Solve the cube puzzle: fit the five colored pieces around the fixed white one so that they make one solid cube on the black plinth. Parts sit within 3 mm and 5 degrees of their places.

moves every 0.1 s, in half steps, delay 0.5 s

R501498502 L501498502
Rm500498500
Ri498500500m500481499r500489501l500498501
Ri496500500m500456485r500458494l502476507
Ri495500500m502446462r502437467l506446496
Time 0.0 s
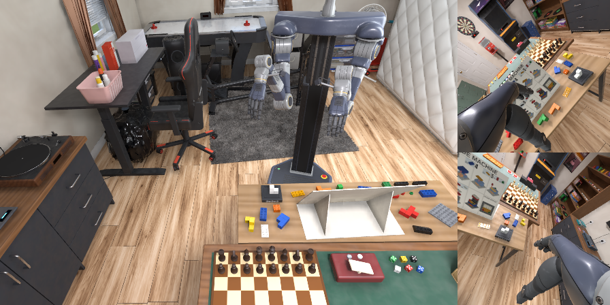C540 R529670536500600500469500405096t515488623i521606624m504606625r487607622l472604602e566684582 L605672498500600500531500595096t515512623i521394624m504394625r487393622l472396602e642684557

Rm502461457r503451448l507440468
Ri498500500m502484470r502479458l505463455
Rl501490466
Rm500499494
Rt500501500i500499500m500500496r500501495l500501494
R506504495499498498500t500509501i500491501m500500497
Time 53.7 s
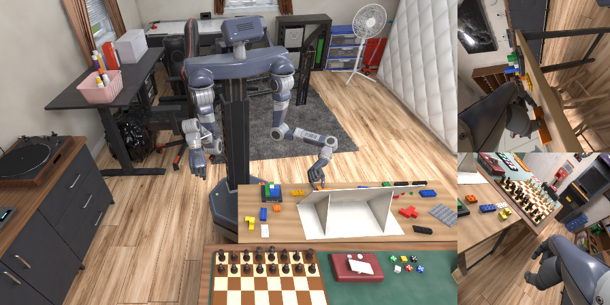C540 R456714469500600500523500403016t515525624i515569625m507543574r490540566l479539560e463723536 L599749477511557419599500514011t515472625i515436626m507457574r490460566l479461560e561724565

L500490500i502511496m500500497r500500497
L500476500m500500497r500500497l501499497
L500460503m500500497r500500497
L500446503m500500497r500500497l500500498
L498446501m500500497r500500497l500500498
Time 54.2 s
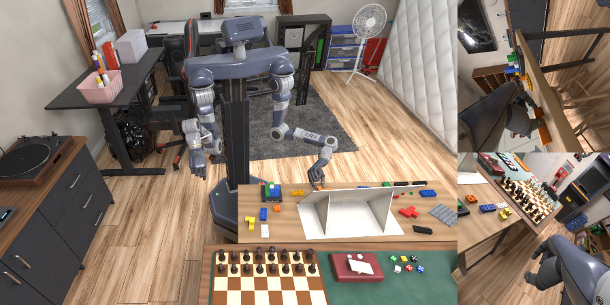C540 R456714469500600500523500403016t515525624i515569625m507543574r490540566l479539560e463723536 L599749477511557419599500514008t515471625i516439626m507457574r490460565l479461559e561724564

L498460501
L498476501m500500497r500499498l500499498
hold
L501496502m500500497r500499498l500499498
hold
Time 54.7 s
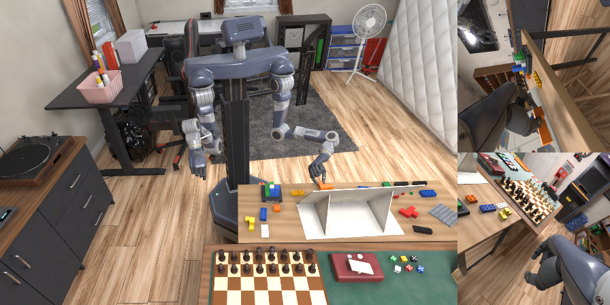C540 R456714469500600500523500403016t515525624i515569625m507543574r490540566l479539560e463723536 L599741477511557419599500514008t515471624i516439625m507456569r490460561l479460555e561724563

L498498501498500501500
L498500501m500499499r499498499l500499500
hold
hold
hold
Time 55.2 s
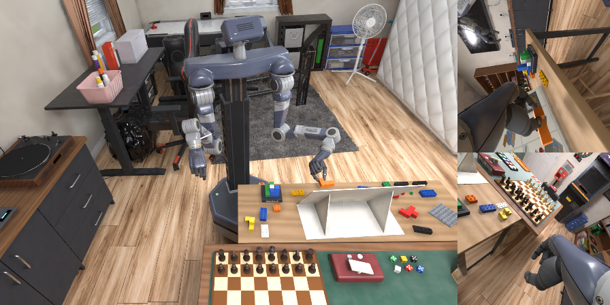C540 R456714469500600500523500403016t515525624i515569625m507543574r490540566l479539560e463723536 L599735477511557419599500514008t515470624i516439625m507456564r490459557l478459551e562724562

L494490499503498503500
L489480499506494508500
L482468497512488511500
L476460496514482514500
L472452495515480519500
L469448494518478522500
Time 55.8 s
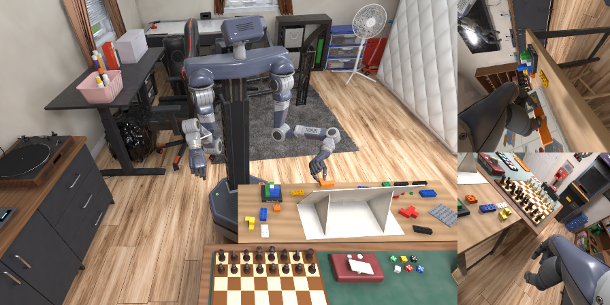C540 R456714469500600500523500403016t515525624i515569625m507543574r490540566l479539560e463723536 L599736477511557419599500514008t515470624i516439625m507455563r490458556l478458551e562724562

L470446491519478523500
L470446491519478523500
L471448493519478520500e504496468
L469448494519478520500
L468450493519476523500
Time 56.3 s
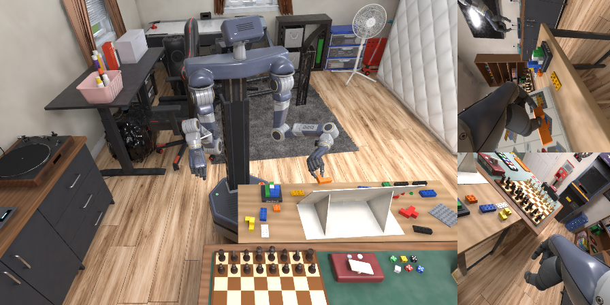C540 R456714469500600500523500403016t515525624i515569625m507543574r490540566l479539560e463723536 L594727476513567427596510527008t515470624i516439625m507455563r490458556l478458551e562724562

L465452492519476523500
L464458491519478523500
L461464491519478523500
L455474490521478522500
L450484490521478522500
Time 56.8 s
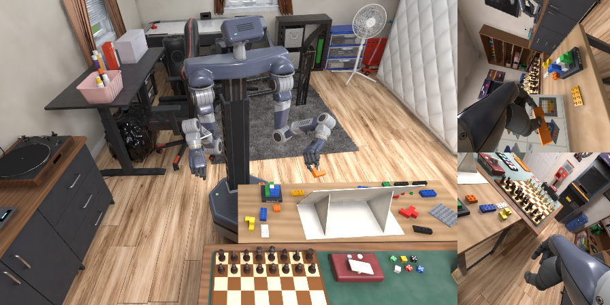C540 R456714469500600500523500403016t515525624i515569625m507543574r490540566l479539560e463723536 L586713474512582444584521549008t515470624i516439625m507455563r490458556l478458551e564723555

L447492489519478523500
L446496488519480523500
L446498488519480523500
L446500488520480525500
L447508489520480525500
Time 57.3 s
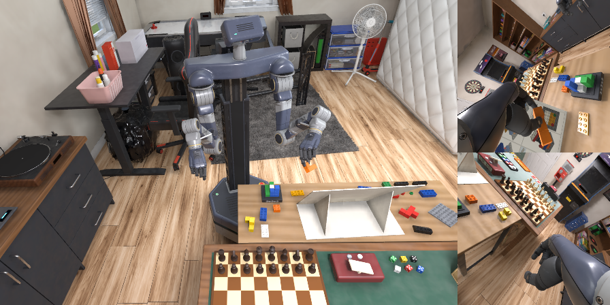C540 R456714469500600500523500403016t515525624i515569625m507543574r490540566l479539560e463723536 L575704472503593463566526570008t515470624i516439625m507455563r490458556l478458551e564720546

L450514490519480523500t502488497i501511497
L453522490519480523500
L455528490520480525500
L460532492520480525500
L460534492518480524500
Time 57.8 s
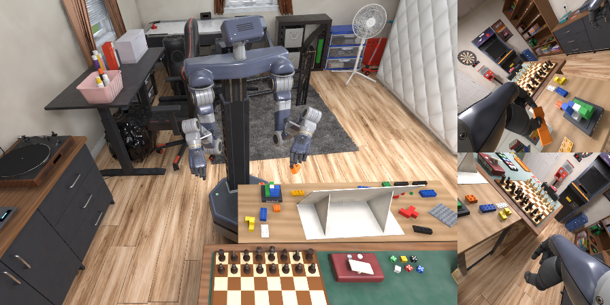C540 R456714469500600500523500403016t515525624i515569625m507543574r490540566l479539560e463723536 L561703469489597479547524585008t515470624i516439625m507455563r490458556l478458551e561719542

L460538492518480524500
L461540493519482523500
L466540494518484522500
L472540495514486517500
L483536498508492509500
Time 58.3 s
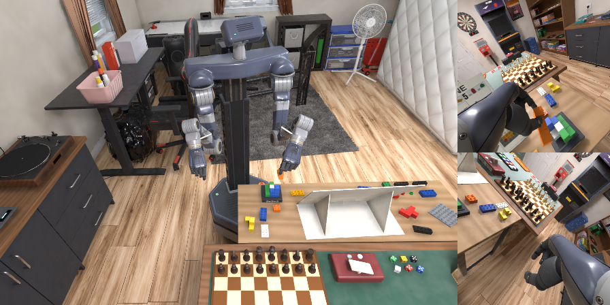C540 R456714469500600500523500403016t515525624i515569625m507543574r490540566l479539560e463723536 L546710466467594496523512597008t516470624i515438626m507455563r490458556l478458551e557720544

L493530501
L498516501
hold
hold
hold
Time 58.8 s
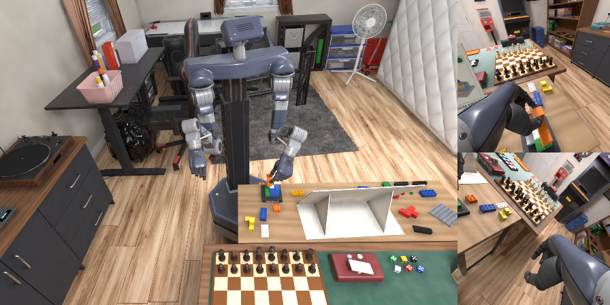C540 R456714469500600500523500403016t515525624i515569625m507543574r490540566l479539560e463723536 L535720463449586504505499600008t516470624i515438626m507455563r490458556l478458551e555721550

L501498502501500502500
hold
Lt500489497
hold
L500500503498500501500
L501504504494502505500
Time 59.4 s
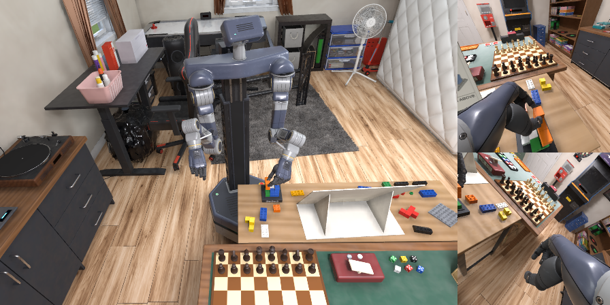C540 R456714469500600500523500403016t515525624i515569625m507543574r490540566l479539560e463723536 L534725463448585504504498600008t516470624i515438626m507455563r490458556l478458551e555722553

L502510506492504509500
L502516506494502508500
L501518504
L500518500
L500520500
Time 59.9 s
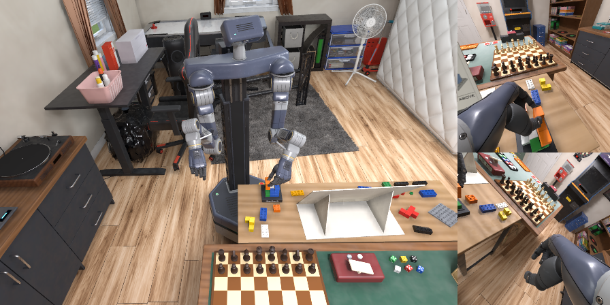C540 R456714469500600500523500403016t515525624i515569625m507543574r490540566l479539560e463723536 L534725463447584505504497600008t515470624i515438626m507455563r490458556l478458551e555722553

L501520502500502500500
L501518502
L501512502
L501506502
hold
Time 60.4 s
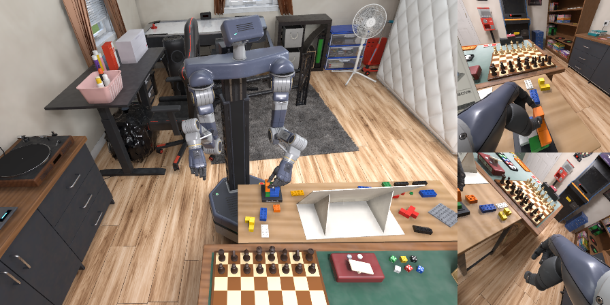C540 R456714469500600500523500403016t515525624i515569625m507543574r490540566l479539560e463723536 L534729464443582502506502600008t515470624i515438626m507455563r490458556l478458551e556723557

hold
hold
hold
hold
Lt500495499i501506499
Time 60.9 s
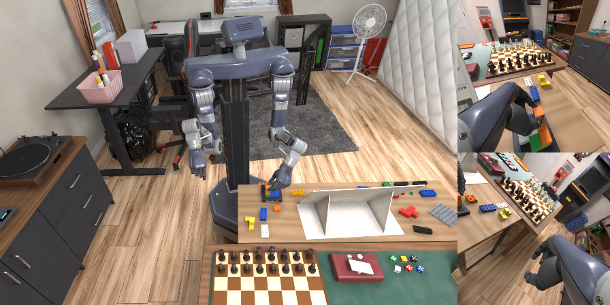C540 R456714469500600500523500403016t515525624i515569625m507543574r490540566l479539560e463723536 L534733464443582502507502600008t515470624i515438626m507455563r490458556l478458551e556723558

Lt499500500i500501500
Lt500502500i500499500
Lt500503500i500497500
Lt500503500i500496500
Lt500504500i500494499m500500502r500501502l500501501
Lt500502500m500501507r501503503l501502505
Lm499501509r500501506l500501503
Lm499501507r500501504l501502503
Lm500500502l501502503
L500492503i500501500m500500502r500500502
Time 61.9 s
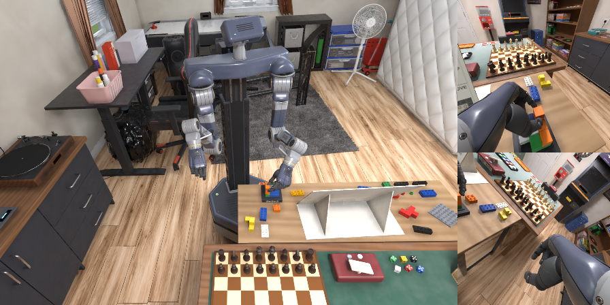C540 R456714469500600500523500403016t515525624i515569625m507543574r490540566l479539560e463723536 L534733464443582503507502600014t515474624i515434626m507455563r490458556l478458551e556723559

L500484503m500500502r500500502l500500502
L498474501r500500502
L500464500m500499502r500500502l500500501
L501464502r500500502l500500502
L501472502
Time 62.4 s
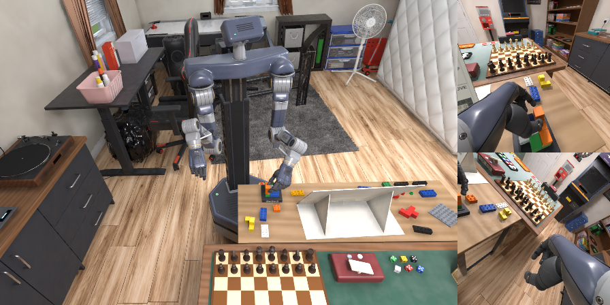C540 R456714469500600500523500403016t515525624i515569625m507543574r490540566l479539560e463723536 L534733464443582503507502600017t515475624i515430625m506457572r490460562l479461556e556723559

L500484503
hold
hold
hold
B500498497
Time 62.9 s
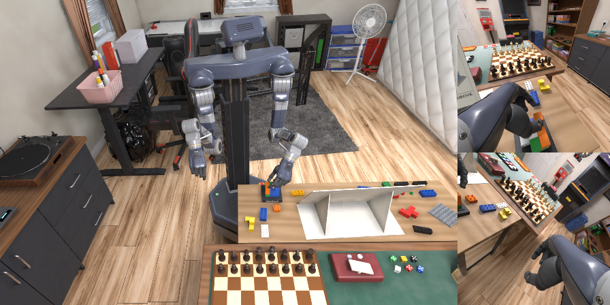C540 R456714469500600500523500403016t515525624i515569625m507543574r490540566l479539560e463723536 L534726464443582502507502600017t515475624i515431625m506456574r490460565l478461559e556723555

B500491490
L498498501 B499481479
B499472467
B498463457
B497455448
B496448440
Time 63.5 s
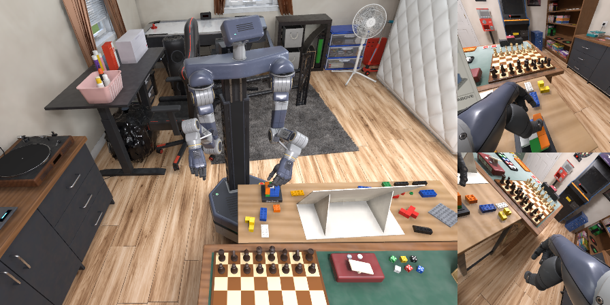C540 R456714469500600500523500403016t515525624i515569625m507543574r490540566l479539560e463723536 L534724464443582503507502600017t515475624i515431625m506456574r490460566l478461560e556723554

B496443433
B495438428
B494436424
B494434423
B494434423
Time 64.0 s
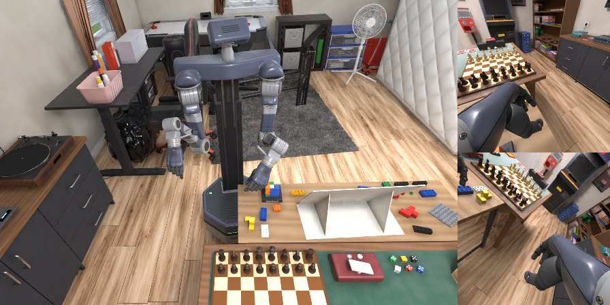C540 R430714473500600501511501401016t515525624i515569625m507543574r490540566l479539560e441723539 L507724458443582509518502598017t515475624i515431625m506456574r490460566l478461560e535723545

B494436425
B495440429
B496444434
B496449441
B497456449
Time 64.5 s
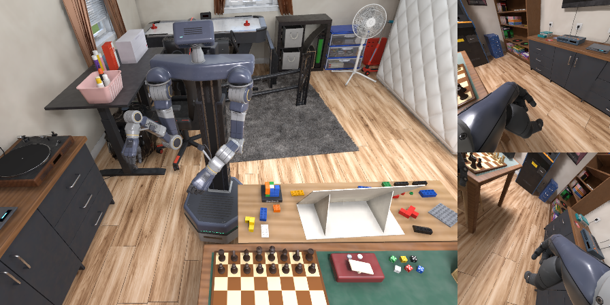C540 R365714497500600501481501402016t515525624i515569625m507543574r490540566l479539560e399723555 L434724460449582526547502588017t515475624i515431625m506456575r490460566l478461560e491723535

B498465458
B499473468
B499482479
B500492491
hold
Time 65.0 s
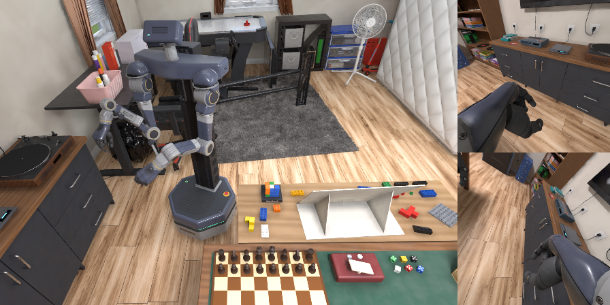C540 R316714534500600500456500410016t515525624i515569625m507543574r490540566l479539560e364723581 L373724480457582538568502573017t515475624i515431625m506456575r490460566l478461560e448723537

hold
hold
hold
hold
hold
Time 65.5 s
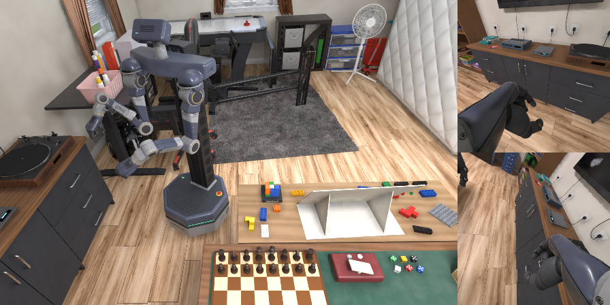C540 R299714552501600500447500415016t515525624i515569625m507543574r490540566l479539560e352723594 L351724493462582542576502565017t515475624i515431625m506456575r490460566l478461560e431723541

hold
hold
L516500497500494500500t500508500i500493500
L532500492498488501500t500512500i500489500
L551500484498480501500
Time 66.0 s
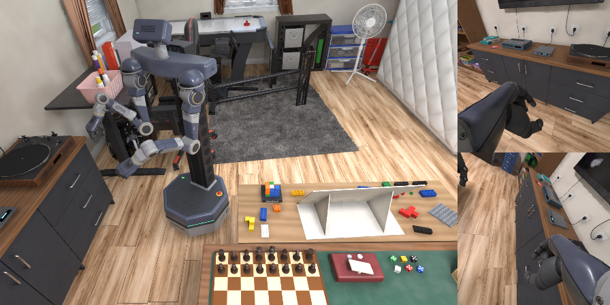C540 R300714552500600500447500415016t515525624i515569625m507543574r490540566l479539560e352723593 L351724492461582542576502565017t515475624i515431625m506456575r490460566l478461560e431723541

L567502478498474501500
L582504474497468500500
L591504472497466500500
L592504470498464501500
L590506470498464501500
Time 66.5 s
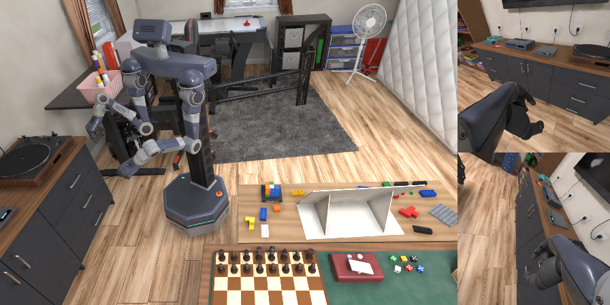C540 R300714551500600500447500415016t515525624i515569625m507543574r490540566l479539560e352723593 L354724491459582540572502569026t515482624i515424625m506456575r490460566l478461560e433723542

L590506470497464500500
L591504472497464500500
L591504472497464503500
L591504472497462503500
L592504470498462501500
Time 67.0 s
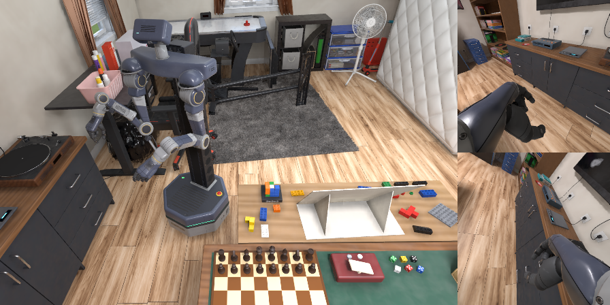C540 R300714552500600500447500415016t515525624i515569625m507543574r490540566l479539560e352723593 L376725483449582525549504587034t515487624i515420625m506456575r490460566l478461560e445724553

L590504470498464501500
L590506470497464503500
L590504470497464503500
L590504470498462501500
L590506470498462501500
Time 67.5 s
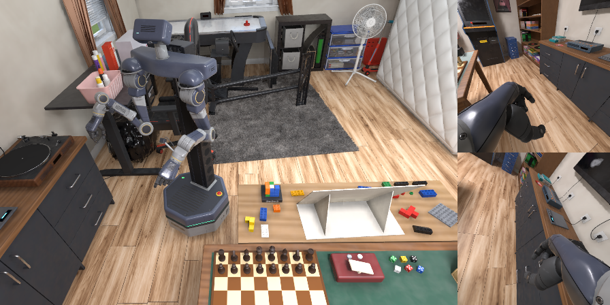C540 R300714551500600500447500415016t515525624i515569625m507543574r490540566l479539560e352723593 L401727474443582503515507599034t515487624i515420625m506456575r490460566l478461560e453722565

L588506471498464504500
L588504471498464504500
L590504470497464503500
L588504469497462503500
L588504471498462504500
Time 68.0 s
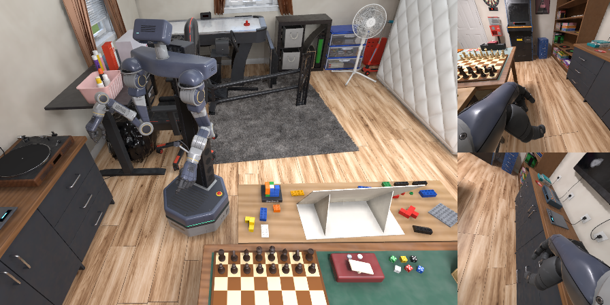C540 R300714551500600500447500415016t515525624i515569625m507543574r490540566l479539560e352723593 L423728465443580484484508598034t515487624i515420625m506456575r490460566l478461560e453721571

L588502471497464505500
L590504470497464505500
L588506469498462504500
L587504470499462506500
L587504470498464507500
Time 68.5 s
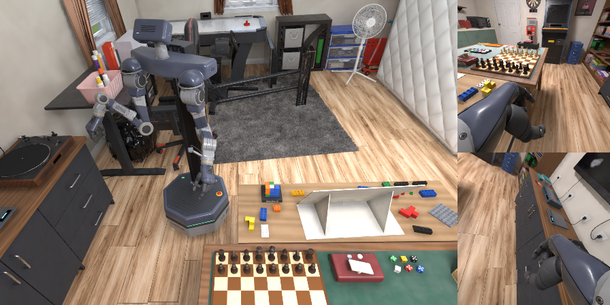C540 R300714551500600500447500415016t515525624i515569625m507543574r490540566l479539560e352723593 L450730455451578461447509585034t515487624i515420625m506456575r490460566l478461560e448722568

L587504470497464505500
L587504470498462504500
L585504471498462504500
L584504470497464505500e481488420
L575504472497468505500
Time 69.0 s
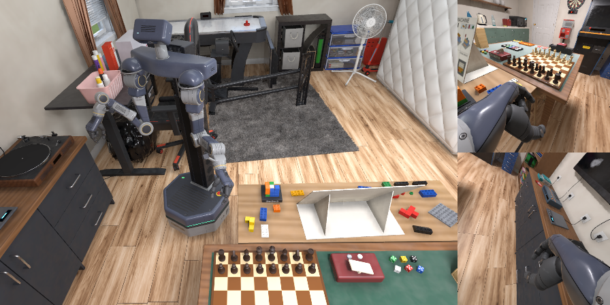C540 R300714551500600500447500415016t515525624i515569625m507543574r490540566l479539560e352723593 L475731445463575445421506561034t515487624i515420625m506456575r490460566l478461560e442724556

L562508477498474504500
L539516488500482503500
L517520496
L506514501
L500504503499498498500
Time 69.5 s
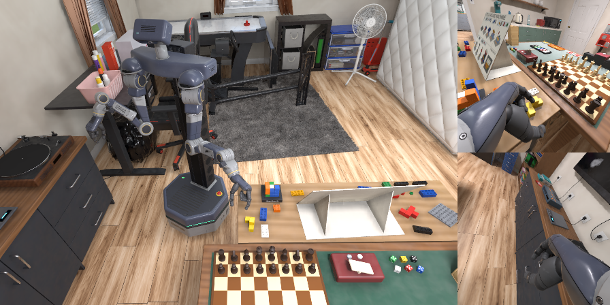C540 R300714551500600500447500415016t515525624i515569625m507543574r490540566l479539560e352723593 L500732436480571433405502531034t515487624i515420625m506456575r490460566l478461560e437723536

hold
hold
hold
L498510501
L497524503
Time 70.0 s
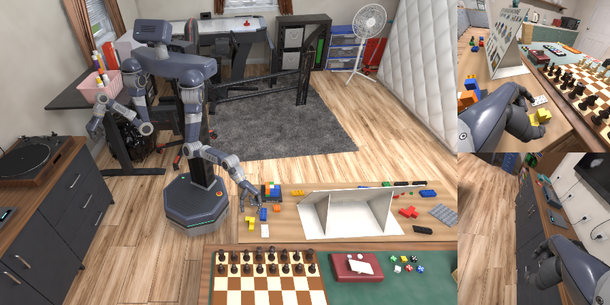C540 R300714551500600500447500415016t515525624i515569625m507543574r490540566l479539560e352723593 L509736432487571430402500518034t515487624i515420625m506456575r490460566l478461560e437720527

L497534503501500502500
L500534503
L500532503500500500500
L500528503
L500524503
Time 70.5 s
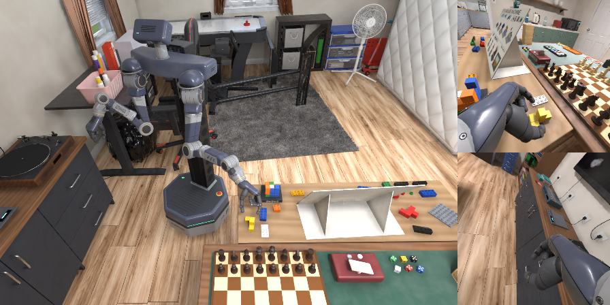C540 R300714551500600500447500415016t515525624i515569625m507543574r490540566l479539560e352723593 L509737432488570430401500517034t515487624i515420625m506456575r490460566l478461560e436721528

L500520503
L500510503
hold
hold
hold
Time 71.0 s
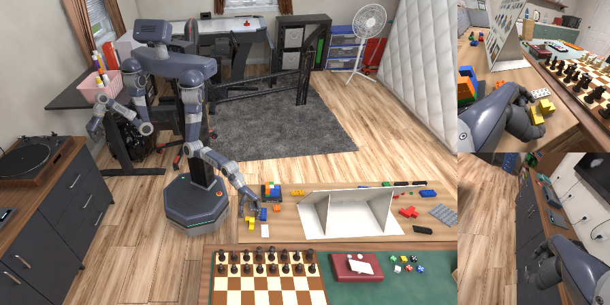C540 R300714551500600500447500415016t515525624i515569625m507543574r490540566l479539560e352723593 L509747432488571431402500517034t515487624i515420625m506456575r490460566l478461560e437721530

hold
Lt500494500i500505500
hold
Li500505500
Lt500496500i500504500
Li500504500
Lt500499500i500501500
Lt500495499i500505499m500500498r500500499l501499499
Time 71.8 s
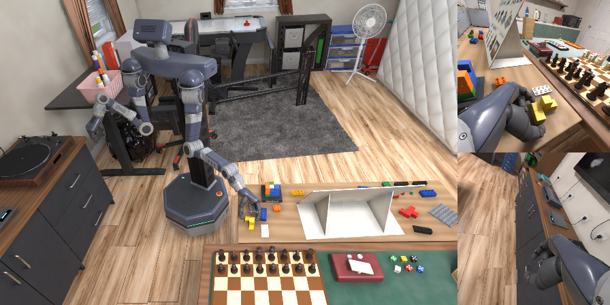C540 R300714551500600500447500415016t515525624i515569625m507543574r490540566l479539560e352723593 L509749432488571431401500517033t515486624i515421625m506456575r490460566l478461560e437722531

Lt501490498i501509498m500500497r500500497l501500497
L500492500t501489498i501510498m500500497l501500497
L501476502t501489498i501511498m500500497r500500497l501500497
L501458502m500500497r500500497l501499497
L500446503m500500497r500500497
L500446503m500500497r500500497l500500498
L498458501m500500497r500499497l500500498
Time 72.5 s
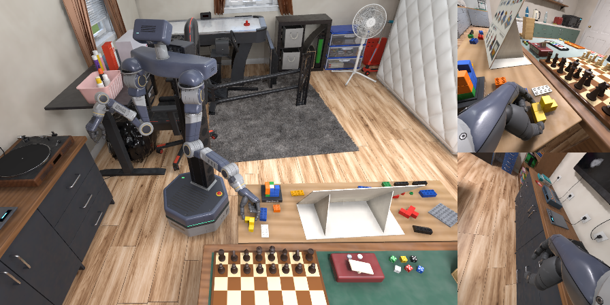C540 R300714551500600500447500415016t515525624i515569625m507543574r490540566l479539560e352723593 L509749432488571431401500517024t515480624i515426625m506456572r490460564l479461558e437722531

L500474503
Lt500489498m500500497r500499498l500499498
L501496502
hold
Lm500499498r499499499l500499499
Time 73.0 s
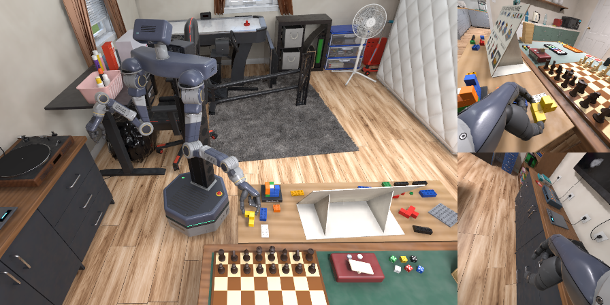C540 R300714551500600500447500415016t515525624i515569625m507543574r490540566l479539560e352723593 L509738432488571430401500517024t515480624i515426625m506456568r490460559l479460554e436721529

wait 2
L503490503504500499500r500498499
L505478506512500498500
L509464511519500498500
L513454515526498497500
L516444516532498497500
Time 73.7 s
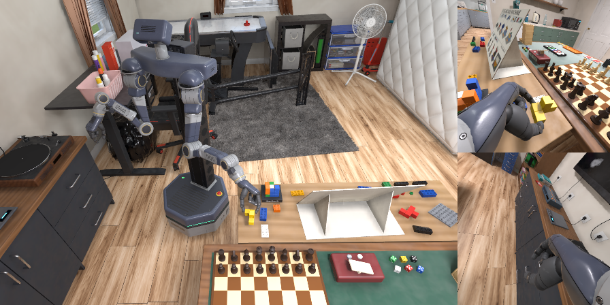C540 R300714551500600500447500415016t515525624i515569625m507543574r490540566l479539560e352723593 L509736432488571431401500517024t515480624i515426625m506455563r490458556l478459551e436721528

L517440517536498496500
L518440519536498496500
L518440519536498496500
L518440519537498495500
L519442520537498495500
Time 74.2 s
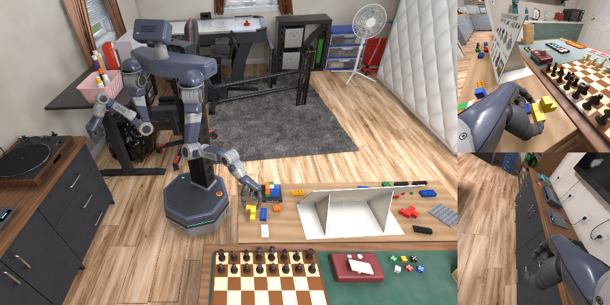C540 R300714551500600500447500415016t515525624i515569625m507543574r490540566l479539560e352723593 L511729435490580441401499517024t515480624i515426625m506455563r490457556l478458551e436718520

L521448522536498496500
L523454525536498496500
L527464530536498496500
L532476536536498496500
L537490542536498496500
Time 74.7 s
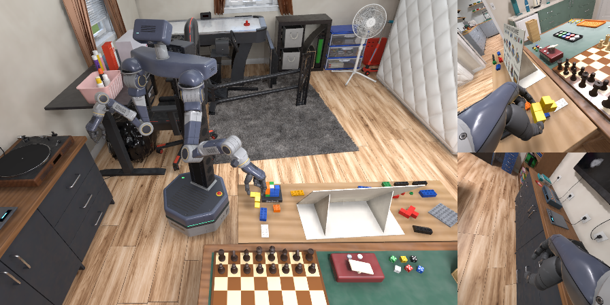C540 R300714551500600500447500415016t515525624i515569625m507543574r490540566l479539560e352723593 L516714440494596471401498514024t515480624i515426625m506455563r490457556l478458551e441706501

L538498543536498496500
L537504545536498496500
L535508546536498496500
L533518546537498495500
L530526543537498495500
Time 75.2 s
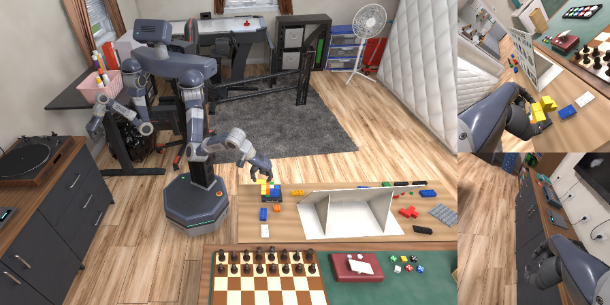C540 R300714551500600500447500415016t515525624i515569625m507543574r490540566l479539560e352723593 L522704448497600502401497511024t515480624i515426625m506455563r490457556l478459551e450695491

L530534540536498496500
L529538538533498496500
L525540534530498496500
L520540527523498497500
L512536518513500497500
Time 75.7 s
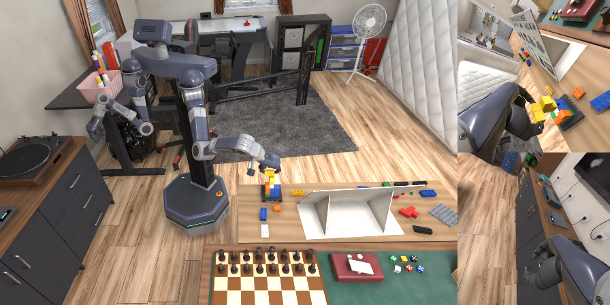C540 R300714551500600500447500415016t515525624i515569625m507543574r490540566l479539560e352723593 L534705462500592540400497508024t515480624i515426625m506455563r490457556l478459551e458694491

L504528507
L500514503
L500504503500500500500
hold
hold
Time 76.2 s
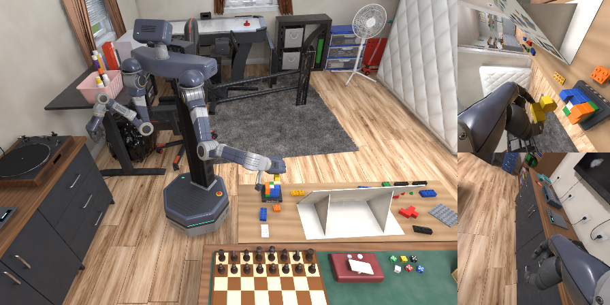C540 R300714551500600500447500415016t515525624i515569625m507543574r490540566l479539560e352723593 L541714471502577564400498505024t515480624i515426625m506455563r490457556l478459551e463697495

hold
hold
hold
L497496503
hold
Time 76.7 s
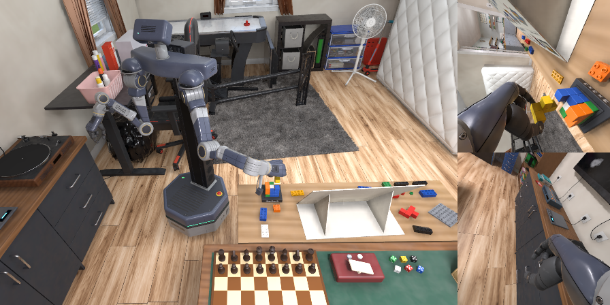C540 R300714551500600500447500415016t515525624i515569625m507543574r490540566l479539560e352723593 L542720473503574567400499505024t515480624i515426625m506455563r490457556l478459551e463698496

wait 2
L500506503503498500500
L500512503508498501500
L500514503
L500516503
L500516503
L500514503
